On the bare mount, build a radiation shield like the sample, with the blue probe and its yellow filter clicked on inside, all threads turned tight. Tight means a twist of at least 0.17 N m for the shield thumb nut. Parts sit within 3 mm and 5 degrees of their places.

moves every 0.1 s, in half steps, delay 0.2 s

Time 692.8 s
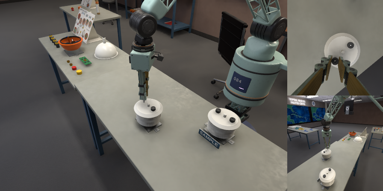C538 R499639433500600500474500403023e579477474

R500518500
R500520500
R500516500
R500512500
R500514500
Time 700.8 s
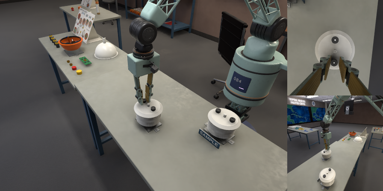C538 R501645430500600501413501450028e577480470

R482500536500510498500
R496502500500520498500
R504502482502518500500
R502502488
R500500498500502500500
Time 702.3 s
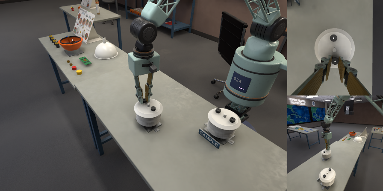C538 R499645433500600500408500460023e576480473

hold
hold
hold
hold
R500500500500534500500
R500500500500568500500
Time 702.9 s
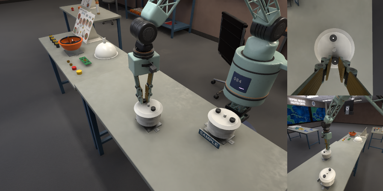C538 R499645433500600500408500461022e576480473

R500500500500586500500
R500500500500586500500
R500500500500586500500
R500500500500586500500
R500500500500586500500
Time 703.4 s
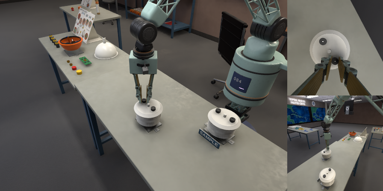C538 R499645433500600500404500528022e576480473

R500500500500588500500
R500500500500588500500
R500500500500588500500
R500500500500588500500
R500500500500586500500
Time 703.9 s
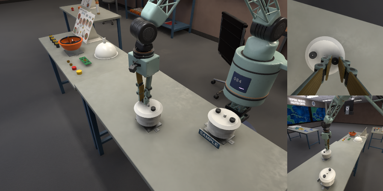C538 R499645433500600500451500587023e576480473

R500500500500586500500
R502500500500578500500
R502500500500546500500
R500500500500516500500
hold
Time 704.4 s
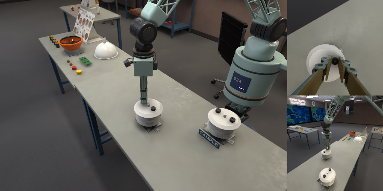C538 R499645433500600501514499599023e576480472

hold
R500500500500502500510
R500496500500502500506
R500484500
R502474496
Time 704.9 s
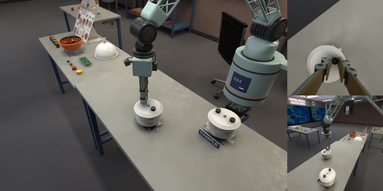C538 R499645433500600501515499599032e576480472

R518476474
R536486450
R550494434500500500500
R550500434
R534510452498506500500
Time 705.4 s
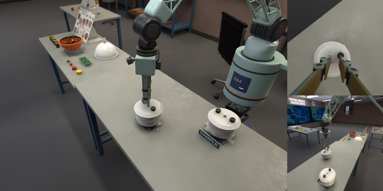C538 R507640423500600500515500599028e581477468

R518520474498514500500
R506522494498516498500
R502520498498514498500
hold
R500502502500504500500
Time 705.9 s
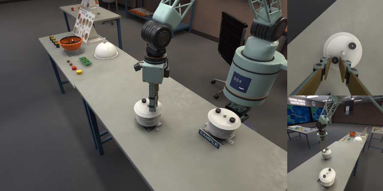C538 R510645418500600500526500597028e583479464

hold
R500500500
R500502500500500500472
R500500500
hold
hold
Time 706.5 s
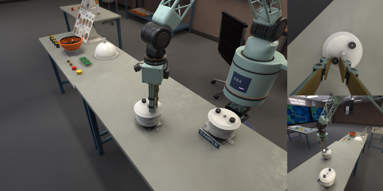C538 R510645418500600500527500596026e582479464

hold
hold
R500500500500506500500
R500500500500534500500
R500500500500564500500
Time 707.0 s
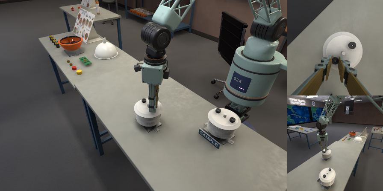C538 R510645418500600500527500596022e582479463

R500500500500488500500
hold
hold
hold
hold
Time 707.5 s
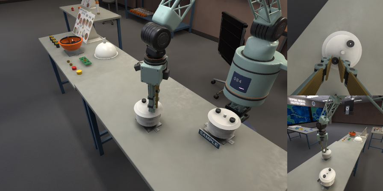C538 R510645418500600500530500595022e583479464

R500500500500532500500
R500500500500566500500
R500500500500586500500
R500500500500586500500
R500500500498584500500
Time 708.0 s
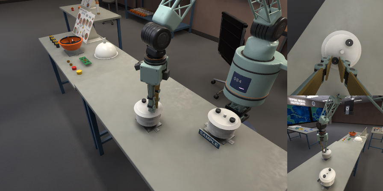C538 R510645418500600501563500578023e582479463

R500500500498584500500
R500500500500570500500
R500500500500540500500
hold
hold
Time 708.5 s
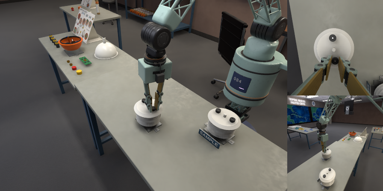C538 R510645418500600500596500529023e582479464

R500500500500502500510
R500500500500502500506
hold
R500500500500500500500
R500498500
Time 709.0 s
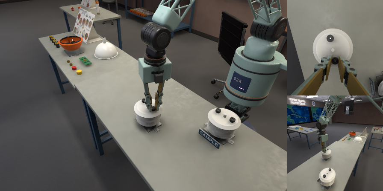C538 R510645418500600500596500527029e582479464

R500488500
R502472500500500500532
R504448502
R508426506500500500540
R522420516500500500540
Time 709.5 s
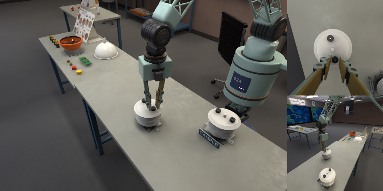C538 R511639418500600500596500527037e585476465

R540422526500500498529
R552434534
R556444538
R548462532502500498500
R532476520
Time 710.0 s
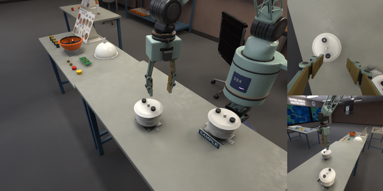C538 R521621424499600499596501527080e598461474

R514490508
hold
hold
R500502500
hold
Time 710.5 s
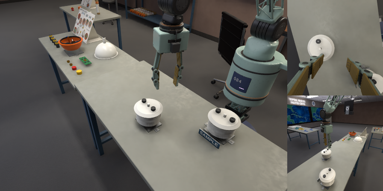C538 R525617427500600500596500527080e602458476

hold
R500500500
hold
hold
hold
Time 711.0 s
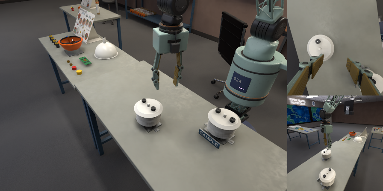C538 R525617427500600500596500527080e602458476

hold
hold
hold
hold
hold
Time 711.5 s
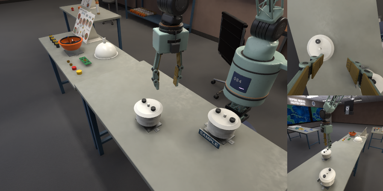C538 R525617427500600500596500527080e602458476

done
